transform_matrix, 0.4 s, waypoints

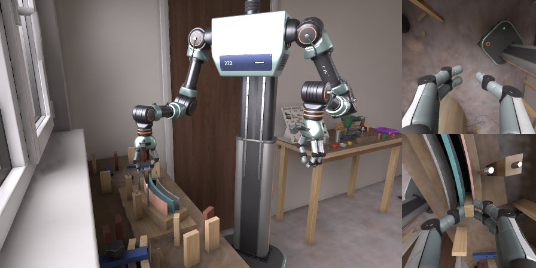R 421 -320 917, 2 -2 -100, 61 -79 2, 11, tips 0 -15 145, 12 13 147, -12 14 147. L 305 299 1017, 0 -1 -100, -75 -66 1, 23, tips 0 21 145, 12 -19 146, -12 -19 146. Base. Camera 1187 357 1320, -85 -46 -25, -47 88 -1
right matrix: 0.794 0.607 0.017 0.421 0.608 -0.794 -0.016 -0.320 0.004 0.023 -1.000 0.917; gripper: 0.011; thumb: 0.000 -0.015 0.145; index: 0.012 0.013 0.147; middle: -0.012 0.014 0.147
left matrix: 0.662 -0.750 -0.004 0.305 -0.750 -0.662 -0.005 0.299 0.001 0.007 -1.000 1.017; gripper: 0.023; thumb: 0.000 0.021 0.145; index: 0.012 -0.019 0.146; middle: -0.012 -0.019 0.146
base: 0.000 0.000 0.000

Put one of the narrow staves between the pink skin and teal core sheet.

right matrix: 0.789 0.614 0.013 0.421 0.614 -0.789 -0.021 -0.320 -0.002 0.025 -1.000 0.917; gripper: 0.021; thumb: 0.000 -0.020 0.146; index: 0.012 0.019 0.147; middle: -0.012 0.019 0.147
left matrix: 0.665 -0.747 0.000 0.305 -0.747 -0.665 0.002 0.298 -0.001 -0.001 -1.000 1.018; gripper: 0.024; thumb: 0.000 0.022 0.145
